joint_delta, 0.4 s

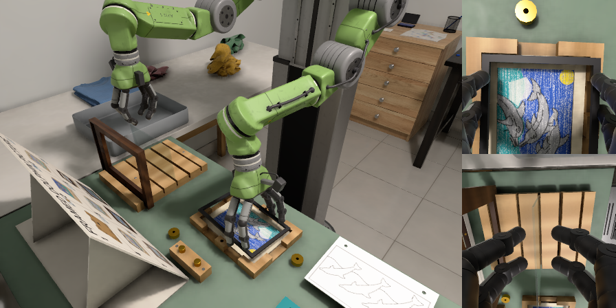R joints 0 -29 83 50 133 130 -47, 461 -198 177, 0 0 -100, -100 0 0, 26, tips 18 -21 147, 18 21 147, -18 21 146, -18 -21 147. L joints -9 -25 55 57 128 104 -25, 448 226 45, 8 32 -94, 100 -5 7, 105, tips 19 62 148, 18 -59 148, -18 -69 147, -18 72 146. Torso joints 803. Base. Camera 866 528 610, -60 -56 -58, -68 73 0

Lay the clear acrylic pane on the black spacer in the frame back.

R499521431508539437541489t500505500i500495500m500495500r500505500 L497515487485495496510485t500492501i500518501m500519504r500478505
